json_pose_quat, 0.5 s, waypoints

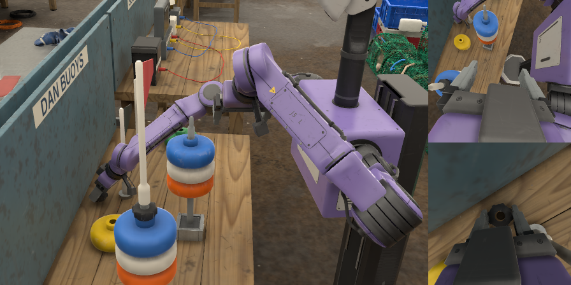R 732 -305 40, 48 -29 -83, -52 -86 0, 52. L 354 161 546, -2 -63 -78, -100 3 0, 94. Base. Camera 541 1134 1027, -12 -87 -48, -99 12 3
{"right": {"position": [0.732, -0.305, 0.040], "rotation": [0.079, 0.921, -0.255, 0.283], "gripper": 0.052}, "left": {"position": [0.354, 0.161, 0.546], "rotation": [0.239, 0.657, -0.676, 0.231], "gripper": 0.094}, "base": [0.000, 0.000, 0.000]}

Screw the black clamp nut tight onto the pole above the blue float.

{"right": {"position": [0.704, -0.272, 0.099], "rotation": [0.063, 0.935, -0.198, 0.287], "gripper": 0.043}, "left": {"position": [0.353, 0.161, 0.546]}}
